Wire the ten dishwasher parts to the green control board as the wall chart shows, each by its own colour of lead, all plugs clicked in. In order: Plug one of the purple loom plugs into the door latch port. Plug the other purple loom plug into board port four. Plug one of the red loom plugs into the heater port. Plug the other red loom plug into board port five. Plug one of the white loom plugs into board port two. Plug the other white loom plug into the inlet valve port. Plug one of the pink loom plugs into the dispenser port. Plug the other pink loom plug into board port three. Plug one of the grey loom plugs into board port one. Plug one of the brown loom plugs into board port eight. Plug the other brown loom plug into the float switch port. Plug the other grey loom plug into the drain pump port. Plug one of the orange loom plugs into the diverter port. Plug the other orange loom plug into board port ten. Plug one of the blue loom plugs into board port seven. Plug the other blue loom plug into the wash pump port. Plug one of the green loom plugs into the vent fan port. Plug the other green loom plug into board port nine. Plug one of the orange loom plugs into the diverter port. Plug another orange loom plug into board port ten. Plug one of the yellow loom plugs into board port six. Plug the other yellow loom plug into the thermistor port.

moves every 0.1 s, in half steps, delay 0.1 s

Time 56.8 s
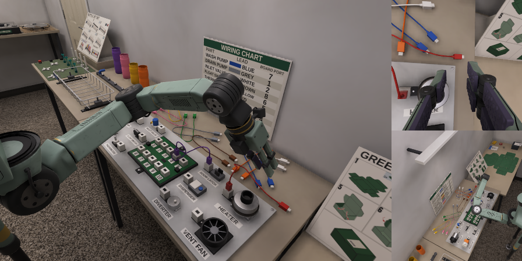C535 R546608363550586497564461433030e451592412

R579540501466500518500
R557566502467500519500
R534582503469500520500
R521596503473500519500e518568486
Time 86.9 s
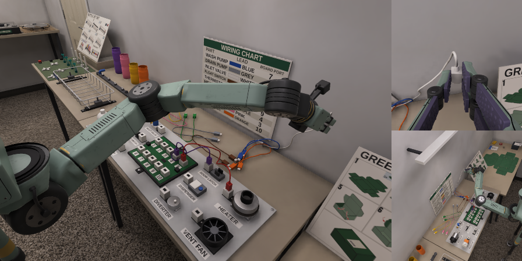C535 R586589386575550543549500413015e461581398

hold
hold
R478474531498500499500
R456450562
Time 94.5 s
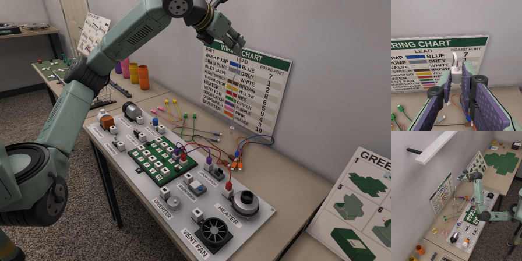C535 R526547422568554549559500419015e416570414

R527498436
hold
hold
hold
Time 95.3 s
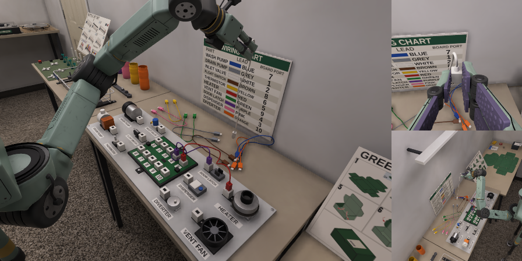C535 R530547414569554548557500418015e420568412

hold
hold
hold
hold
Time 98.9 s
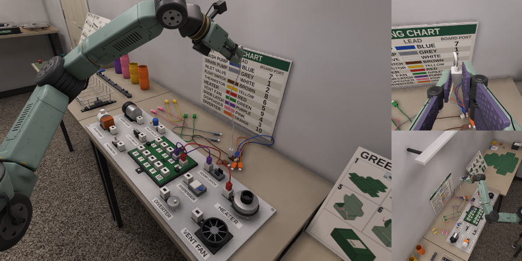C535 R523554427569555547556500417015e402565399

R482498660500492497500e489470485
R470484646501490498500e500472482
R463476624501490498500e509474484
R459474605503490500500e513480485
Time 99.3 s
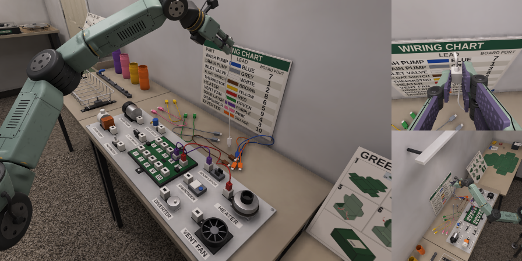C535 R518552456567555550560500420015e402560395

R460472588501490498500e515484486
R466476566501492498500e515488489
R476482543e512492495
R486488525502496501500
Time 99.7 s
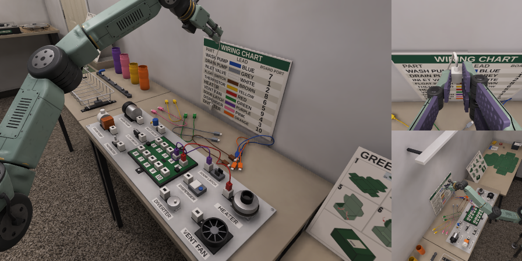C535 R511548471565554554564499423015e405557393

hold
hold
hold
hold
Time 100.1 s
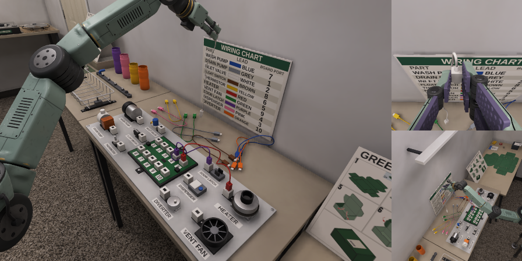C535 R510547472564554555565500424015e406557393

hold
R500500500
hold
R502500501
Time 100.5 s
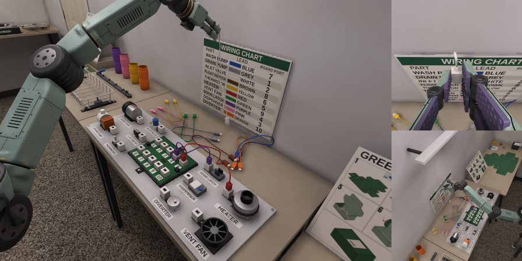C535 R510547472564554555565500424015e406557393

hold
hold
hold
hold
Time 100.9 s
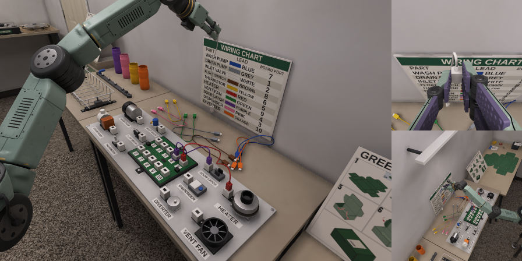C535 R510547472564554555565500424015e407557393

hold
hold
hold
hold
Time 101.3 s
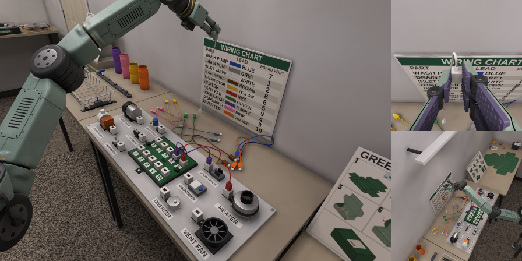C535 R510547472564554555565500424015e407557393

R500548494e465526522
R499590483501500498500e438556544
R501598456e431568548
R505580425500502497500e443570540
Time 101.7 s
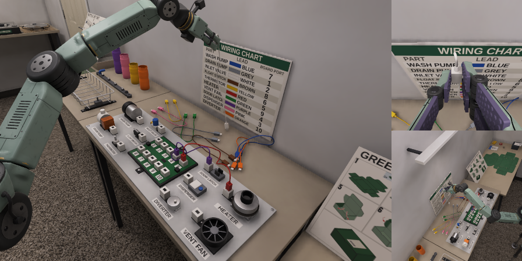C535 R510558470564553556565501424015e400562397

R502562403e457560531
R497554407e462546519
R495536439500500500500
R497514476
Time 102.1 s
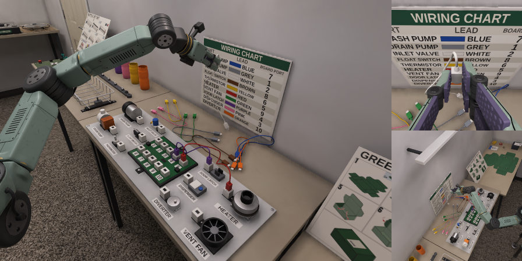C535 R511571452565552556565500424015e390574404

hold
hold
hold
hold
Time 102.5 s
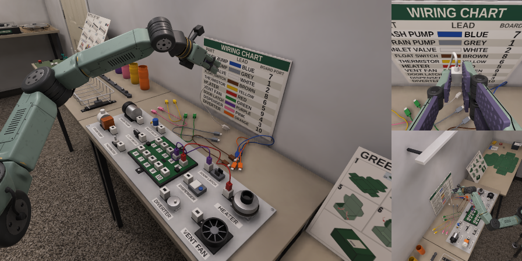C535 R510571451565552555565500424015e388575404

hold
B498503500
B491511500
B483521500
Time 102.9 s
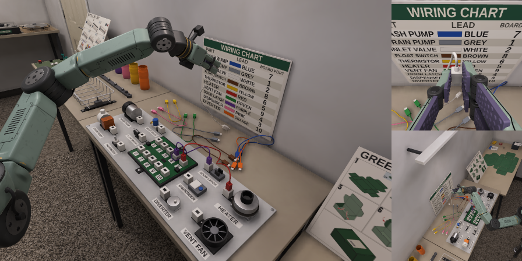C535 R509572451565552556565500424015e387575404

R494498500498500499500 B477528500
B475531500
B478527500
R503500500 B484519500
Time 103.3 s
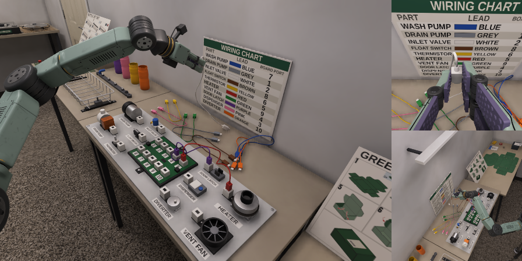C535 R493571454565552555565499424015e372575407

hold
hold
hold
hold
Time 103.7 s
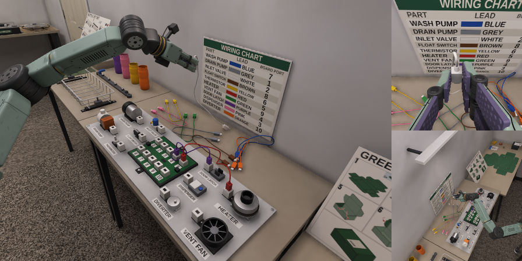C535 R491572454565553555565500424015e369575407

hold
hold
hold
hold
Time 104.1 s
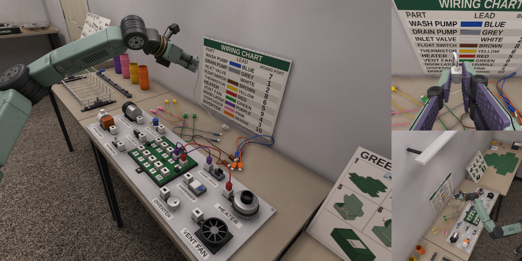C535 R491571454565552555565500424015e369575407

R477530472
R455560445501500498500
R441576434
R438576437
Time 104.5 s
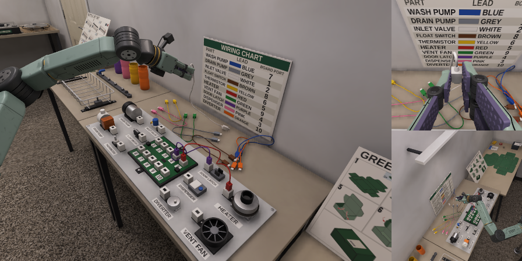C535 R485579447565551556565500424015e363577407

R439580439500500500500
R440584442
R447590448
R455598458500500500500
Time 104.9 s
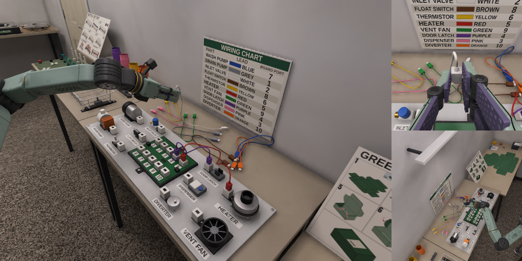C535 R472598433566550556565500424015e344587406

R462606461
R465608467
R465610467500500500500e461564493
R468602469e463562491
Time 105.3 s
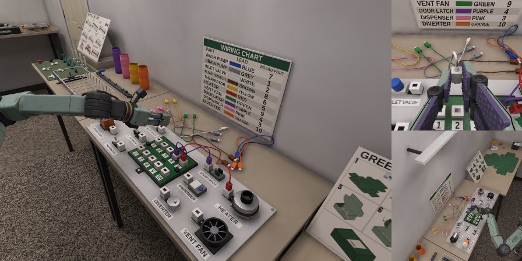C535 R465617427566550556565500424015e337597406

R480564480e481544494
R494526492e490518499
Re499498502
hold
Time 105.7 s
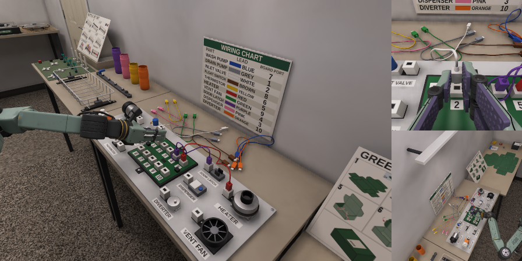C535 R462628423566549556565500424015e333606404

R500500500
R500502500498500499500
R502514501498502499500
R503526503497504500500
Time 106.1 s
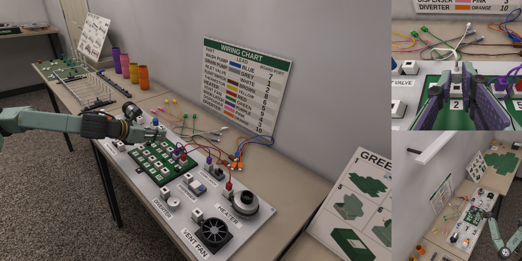C535 R462628423566550556565499424015e333606405

R503526503499504502500
R500518503
R499512502
R498512499
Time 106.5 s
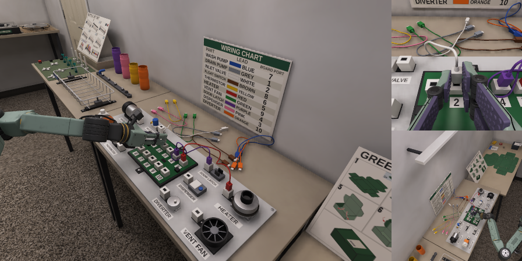C535 R463633424567550554563499423015e332609404

R500512500499500502500
R502514501
R502520501496500505500e503496503
R503526503495500506500e507492504
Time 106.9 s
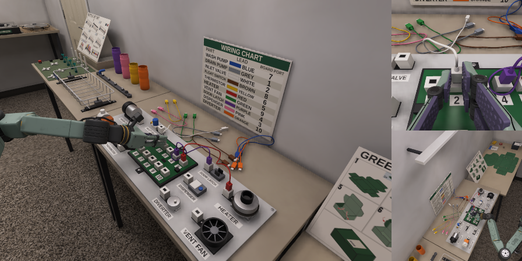C535 R462635424567551554563499423015e332610404

hold
hold
R502514501
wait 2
R502506501497500503510
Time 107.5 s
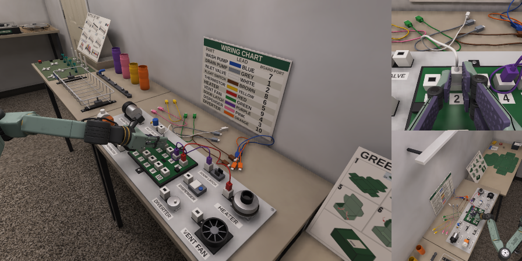C535 R463636424566552554563499423015e333609404

R502500501496500505511
hold
hold
hold
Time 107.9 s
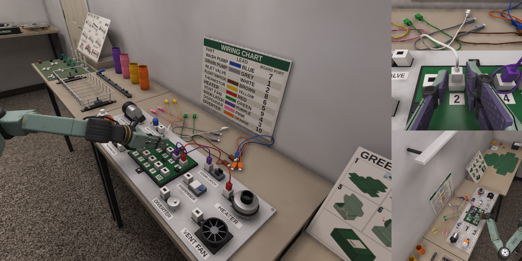C535 R463636424566554553563499423026e333608405

R495496496
R470476476
R448454459499500502504
R457444467497504513500
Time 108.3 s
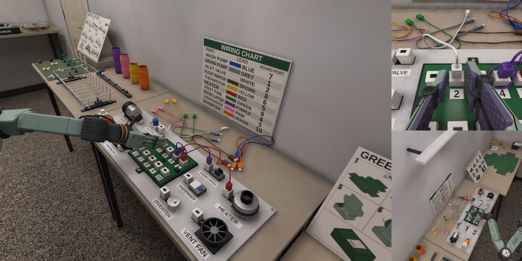C535 R459633421565554553563499423026e331607404

R482444490492510525500e502402489
R500442503488514532500
R505442504487516533500
R504442501487516533500
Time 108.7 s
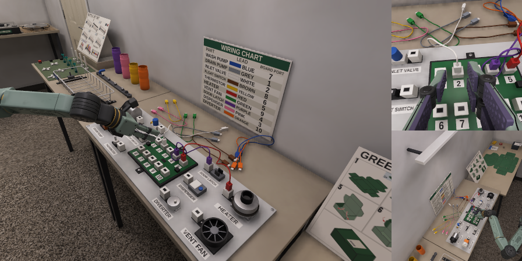C535 R455620419557570543556505417030e331586401

R506444502487516533500
R512448508486516531500
R520450517486516531500
R529460525485518529500e586482523
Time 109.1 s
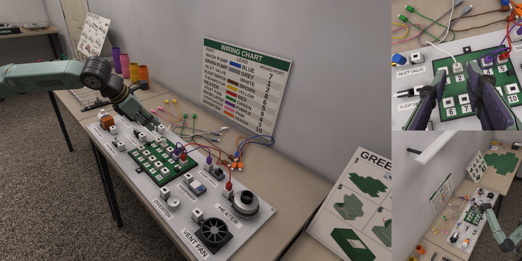C535 R457610420545584531546508412030e339577401

R537474530485518529500e600502529
R543490535482518529500e608506526
R542498534485518526500
R527498524491512516500
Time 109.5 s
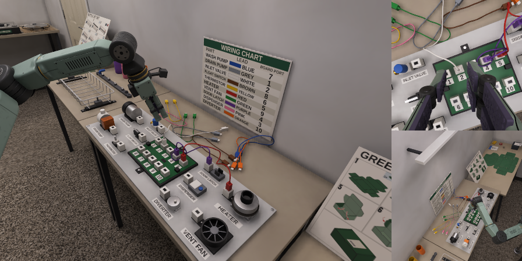C535 R466605427528595513530504405030e364575407

hold
R499500502
hold
B501500500
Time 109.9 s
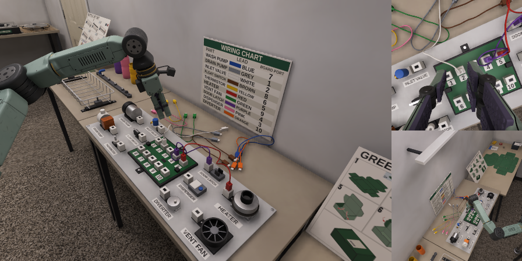C535 R467605428526596511529504404030e366574407

B508500500
B522499500
B538499501
R505506504499500502500 B550499501
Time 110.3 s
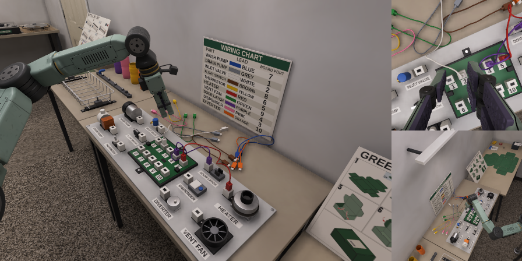C535 R470604431526596512529504404030e369574409

R503504503 B558500501
B561499501
B560499501
B553499501
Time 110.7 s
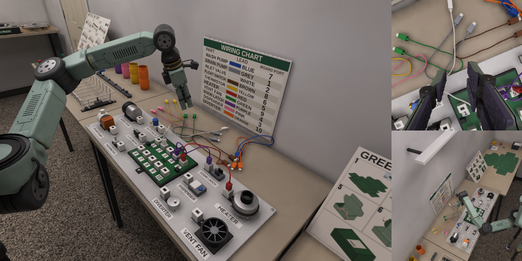C535 R488605447526596511529503404030e386574424

B541500500
B525500500
B510500500
hold
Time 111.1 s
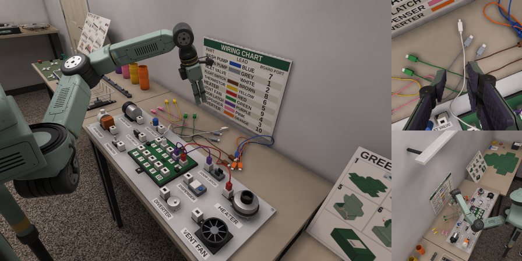C535 R500605458525596511529503404030e399574436

hold
hold
hold
hold
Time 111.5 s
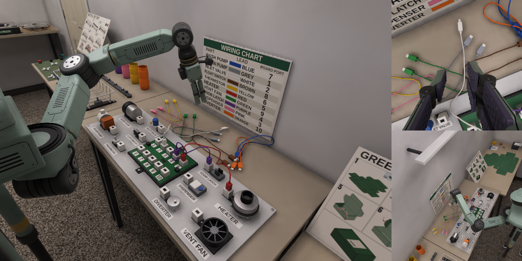C535 R499605457525596511529503404030e399574435

hold
R518498516494508510500
R536500532484516521500
R546508535480520525500
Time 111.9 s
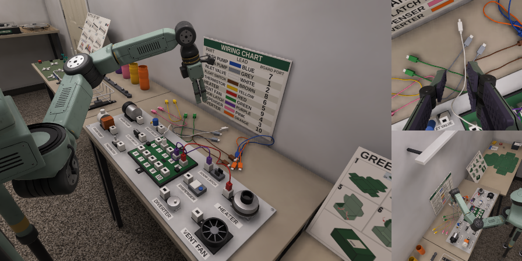C535 R502605459522597507526502403030e402574436

R542522534480520525500
R536546529482520524500
R530564524484524521500
R519550514494552510500
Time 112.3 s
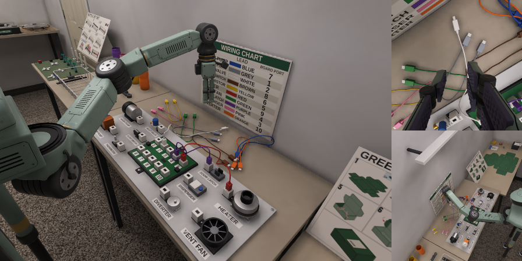C535 R510613466503599489510489401030e433579433

R506520505501582496500
R499500502505600488500
R499498502503604487500
R502502501502604489500
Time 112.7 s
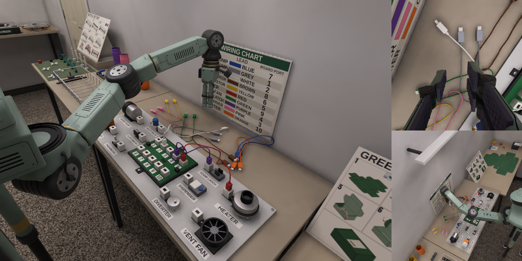C535 R511615467500599489448491415030e435581433

R500502500502602489500
R500500500503604487500
R500500500502598489500
R500500500501562493500
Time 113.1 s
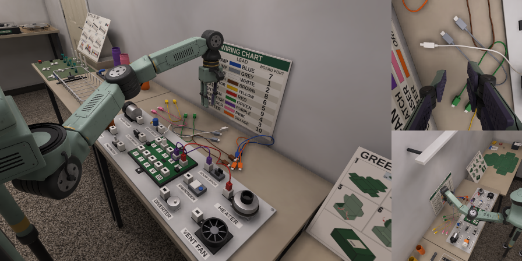C535 R511615467501600490404499471030e434582433

R500500500500526497500
hold
hold
hold
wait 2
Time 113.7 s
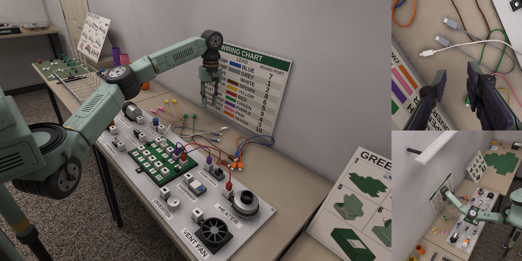C535 R511615467502600490402500482030e434582433

R498502499
hold
hold
hold
R500500500501540496500
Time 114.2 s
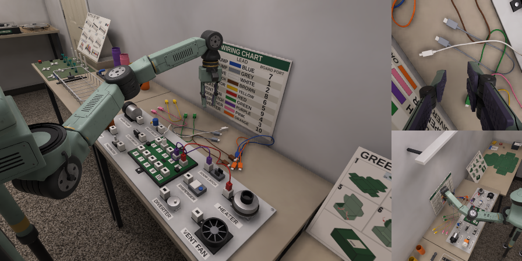C535 R511616467502600490402500482030e434582434

R500500500502580491500
R500500500501600490500
R500500500501602490500
R500500500501602490500
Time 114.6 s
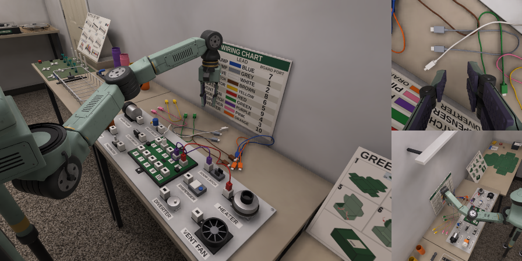C535 R511616467502599490410506543030e434583434

R503500500504596490500
R518500497512568484500
R535502494515536476500
R543502493519516472500
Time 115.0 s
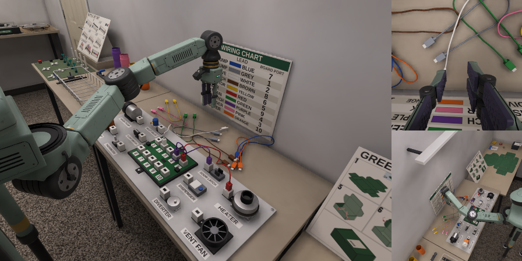C535 R514616467507600494441509580030e433584434

R545504494519512472500
R542512492519512472500
R538524493519512472500
R528536495522512472500
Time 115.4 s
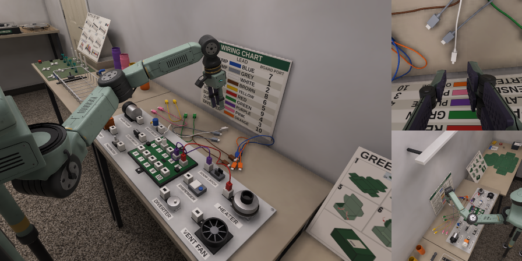C535 R522618465525597506450508586030e426587437

R520546496522512472500
R512562495522512474500
R508574497520510477500
R505554497512506486500
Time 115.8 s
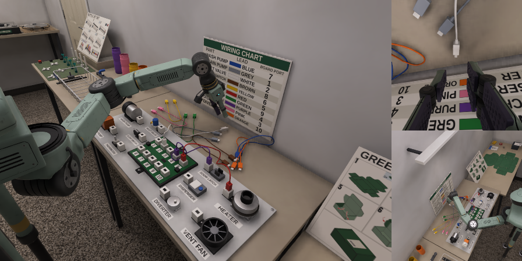C535 R526628464543588518459501591030e415596441

hold
hold
hold
hold
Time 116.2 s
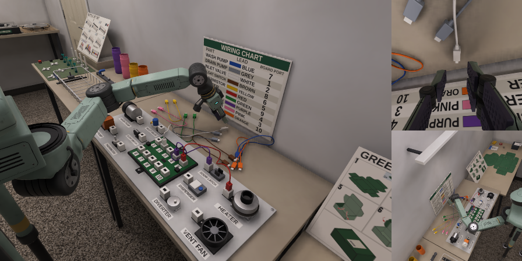C535 R527633464547586520461500592030e410601442

hold
R533526487498500506500
R561548476496502510500
R554552478
R521532492497500503500
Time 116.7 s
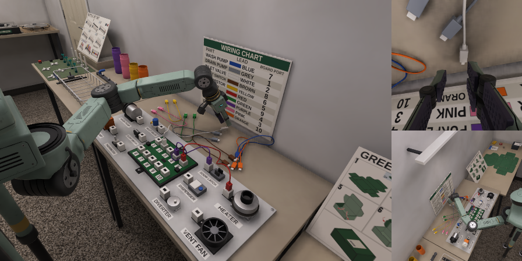C535 R533638462544588519461500592030e417602441

R500514497
R501506496500500500500
R502506491
R506508487
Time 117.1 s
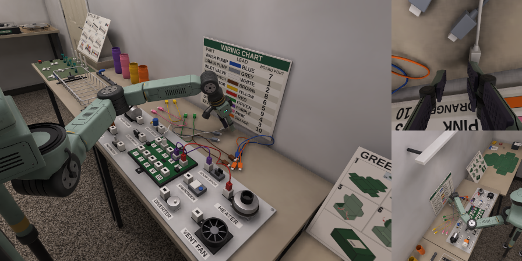C535 R535641461544588518461500592030e420603441

R506510484
R505514486
R504516490
R502512494
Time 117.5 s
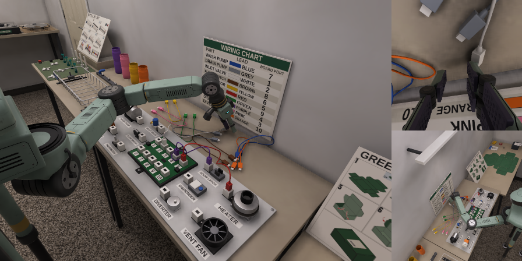C535 R537641458544588519461500592030e421603441

R502494494e506504500
R497468497
R469452518
R440450541
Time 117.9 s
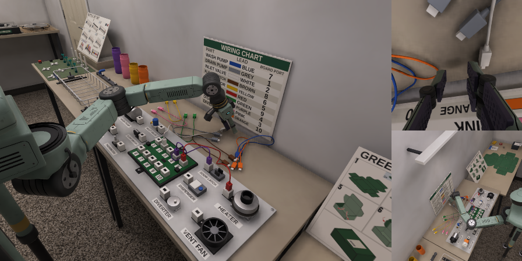C535 R536639457543588518461500592030e420602441

R451468534
R480488514
hold
R501502498
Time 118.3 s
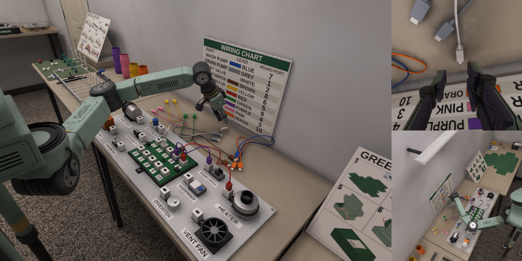C535 R528633462544588518461500592030e414600441

R503504500500498500500
R521522503500492500500
R540544503500486500500
R534546503
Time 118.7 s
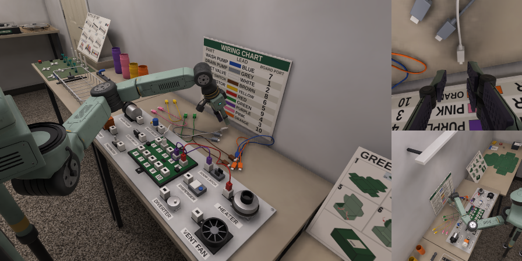C535 R530635463543588519459500591030e416601441

R514532502
R499512504500498500500
R497506503
R496506507
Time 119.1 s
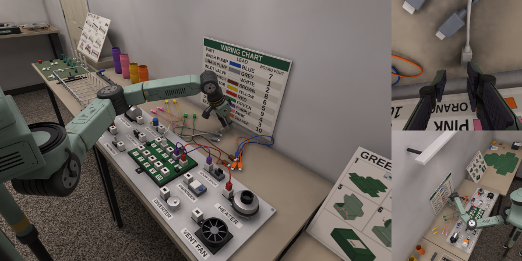C535 R534641463542588521455500589030e420603441

R492506512
R492508515
R492510512
R495512509
